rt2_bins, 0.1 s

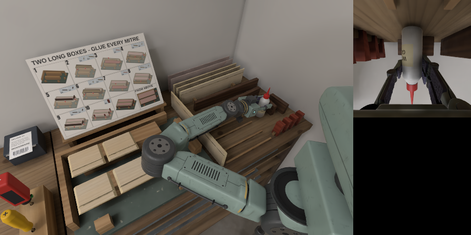R 225 -522 79, -70 -67 -26, 69 -73 0, 40. Base. Camera 445 244 693, 18 -68 -71, -97 -24 -1

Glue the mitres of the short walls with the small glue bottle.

0 135 134 142 122 124 130 183 128 128 128
